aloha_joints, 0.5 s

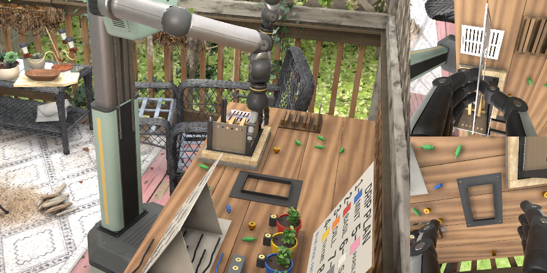R joints 89 12 -110 57 -73 10 34, 645 -122 252, -1 1 -100, -21 98 1, 126, tips 0 -74 145, 23 73 147, 0 73 147, -23 73 146. L joints 105 65 -119 114 -77 9 -28, 410 352 293, -16 -7 -99, 95 26 -17, 0, tips 0 8 144, 23 -5 146, 0 -6 146, -23 -7 146. Torso joints 939. Base. Camera 1361 -1646 1113, -46 75 -47, 85 53 2
[1.825, 1.137, -2.068, 1.983, -1.339, 0.152, -0.487, 0.00, 0.000, 0.008, 0.144, 0.023, -0.005, 0.146, 0.000, -0.006, 0.146, -0.023, -0.007, 0.146, 1.560, 0.212, -1.912, 0.998, -1.271, 0.183, 0.598, 1.00, 0.000, -0.074, 0.145, 0.023, 0.073, 0.147, 0.000, 0.073, 0.147, -0.023, 0.073, 0.146, 0.939, 0.000, 0.000, 0.000]

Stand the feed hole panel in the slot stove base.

[1.883, 0.997, -2.011, 2.291, -1.283, 0.184, -0.041, 0.00, 0.000, -0.020, 0.126, 0.023, 0.011, 0.138, 0.000, 0.008, 0.139, -0.023, 0.009, 0.139, 1.565, 0.214, -1.911, 1.001, -1.275, 0.184, 0.599, 1.00, 0.000, -0.074, 0.145, 0.023, 0.073, 0.147, 0.000, 0.073, 0.147, -0.023, 0.073, 0.146, 0.935, 0.000, 0.000, 0.000]
